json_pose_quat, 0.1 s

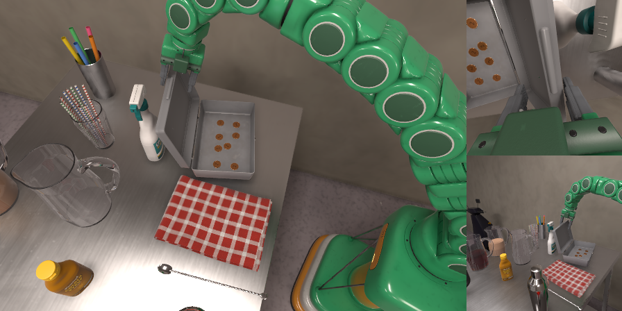R 859 60 1102, 23 13 -96, 84 46 27, 60. Camera 462 474 1647, 24 -47 -85, -86 -52 4
{"arm": {"position": [0.859, 0.060, 1.102], "rotation": [0.067, 0.504, 0.853, 0.116], "gripper": 0.060}}

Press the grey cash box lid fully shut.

{"arm": {"position": [0.834, 0.054, 1.112], "rotation": [0.079, 0.502, 0.850, 0.138]}}
